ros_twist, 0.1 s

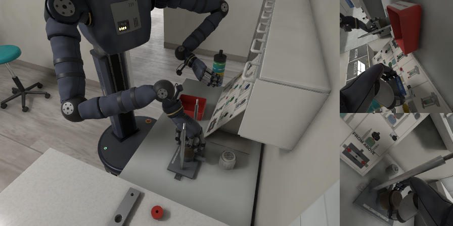R 578 -107 82, 7 -18 -98, 92 38 0, 53, tips 15 12 124, 24 80 125, 6 79 125, -10 40 66, -21 39 59. L 420 263 114, 74 59 -34, -62 78 0, 49, tips 15 -14 125, 21 -78 126, 4 -78 125, -12 -77 122, -27 -76 109. Camera 865 -474 661, -53 51 -68, 69 72 0

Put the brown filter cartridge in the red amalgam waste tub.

right_twist: {linear: {x: 0.000, y: 0.000, z: 0.000}, angular: {x: 0.00, y: 0.00, z: 0.00}}
right_gripper: {position: 0.035}
right_thumb: {thumb_x: 0.000, thumb_y: 0.106, thumb_z: -0.030}
right_index: {index_x: 0.003, index_y: -0.048, index_z: -0.020}
right_middle: {middle_x: 0.000, middle_y: -0.044, middle_z: -0.019}
right_ring: {ring_x: 0.000, ring_y: -0.010, ring_z: -0.010}
right_little: {little_x: 0.010, little_y: -0.010, little_z: -0.010}
left_twist: {linear: {x: 0.000, y: 0.000, z: 0.000}, angular: {x: 0.00, y: 0.00, z: 0.00}}
left_gripper: {position: 0.035}
left_thumb: {thumb_x: 0.000, thumb_y: 0.000, thumb_z: 0.000}
left_index: {index_x: 0.000, index_y: 0.000, index_z: 0.000}
left_middle: {middle_x: 0.000, middle_y: 0.000, middle_z: 0.000}
left_ring: {ring_x: 0.000, ring_y: 0.000, ring_z: 0.000}
left_little: {little_x: 0.000, little_y: 0.000, little_z: 0.000}
